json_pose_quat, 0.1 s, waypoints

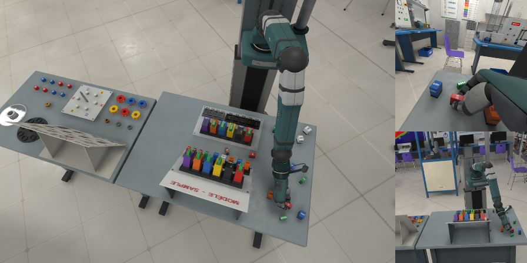R 751 119 23, 26 47 -84, 88 -48 0, 2, tips 15 35 124, 16 59 125, 6 44 67. Base. Camera 1026 -186 1044, -51 -10 -86, -11 99 -5
{"arm": {"position": [0.751, 0.119, 0.023], "rotation": [0.142, -0.824, -0.492, -0.242], "gripper": 0.002, "thumb": [0.015, 0.035, 0.124], "index": [0.016, 0.059, 0.125], "middle": [0.006, 0.044, 0.067]}, "base": [0.000, 0.000, 0.000]}

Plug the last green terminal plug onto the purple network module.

{"arm": {"position": [0.750, 0.118, 0.019], "rotation": [0.170, -0.826, -0.425, -0.329], "gripper": 0.001, "thumb": [0.016, 0.041, 0.123], "index": [0.017, 0.054, 0.124], "middle": [0.006, 0.044, 0.066]}}
